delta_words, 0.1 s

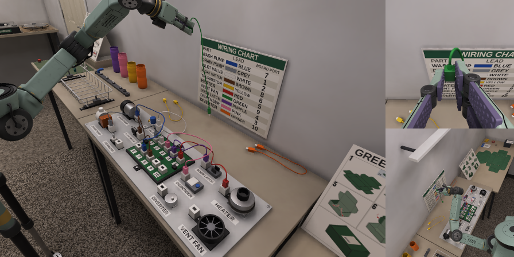R -19 159 901, 67 46 59, 66 0 -75, 15. Base. Camera 1450, 2 57 82, 100 -3 0

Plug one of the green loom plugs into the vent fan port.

R right 0 close 15 B500500500
